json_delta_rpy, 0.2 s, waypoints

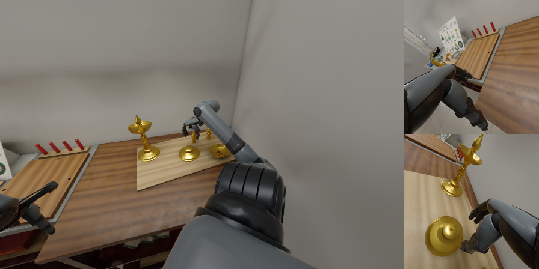R 402 -609 137, 0 0 -100, 100 -4 0, 55, tips 17 11 124, 27 82 125, 6 82 124, -13 40 67. L 606 -17 159, 0 0 -100, -100 0 0, 96, tips 17 13 122, 29 -106 123, 6 -107 125, -18 -107 121. Base. Head -65 38. Camera 87 -78 619, 33 -72 -61, -91 -42 0

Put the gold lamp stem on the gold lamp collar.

{"right": {"position": {"x": -14.7, "y": -53.4, "z": 22.8}, "rotation": {"roll": 0.0, "pitch": 0.0, "yaw": -5.0}, "grip": 0.50, "thumb": {"thumb_x": 0.0, "thumb_y": 4.0, "thumb_z": 0.0}, "index": {"index_x": 0.0, "index_y": -4.0, "index_z": 0.0}, "middle": {"middle_x": 0.0, "middle_y": -4.0, "middle_z": 0.0}, "ring": {"ring_x": -0.2, "ring_y": 0.0, "ring_z": -0.5}}, "left": {"position": {"x": 0.1, "y": -0.7, "z": 0.2}}}
